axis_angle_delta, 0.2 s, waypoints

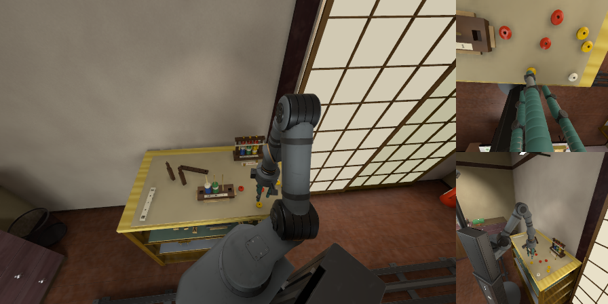R 233 -305 123, 0 1 -100, 22 -98 -1, 48. Base. Camera 2 116 866, 54 -46 -70, -65 -76 0

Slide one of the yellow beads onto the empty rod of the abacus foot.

position: -0.2 -0.1 -4.7; rotation: -0.80 0.51 0.30 0.6
base: 0.0 0.0 0.0
